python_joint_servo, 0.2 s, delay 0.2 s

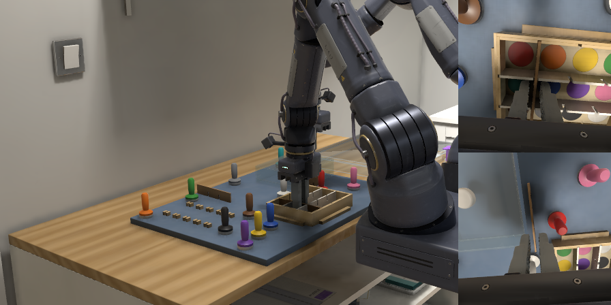R joints -19 44 -9 92 -17 51 112, 503 -116 110, 0 0 -100, -100 -3 0, 11. L joints -34 48 -15 111 -16 30 39, 400 53 42, 0 0 -100, 4 -100 0, 14. Torso joints 525. Base. Camera -535 1257 575, 67 -70 -25, -73 -69 -4
right.servo_j([-0.338, 0.759, -0.165, 1.604, -0.299, 0.882, 1.958])
right.gripper.move(0.011)
left.servo_j([-0.588, 0.845, -0.255, 1.939, -0.271, 0.526, 0.687])
left.gripper.move(0.014)
torso.move(0.525)
base.move(0.000, 0.000, 0.000)

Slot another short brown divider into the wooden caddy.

right.servo_j([-0.339, 0.762, -0.164, 1.600, -0.298, 0.885, 1.959])
right.gripper.move(0.014)
left.servo_j([-0.571, 0.693, -0.240, 1.863, -0.261, 0.744, 0.610])
left.gripper.move(0.020)
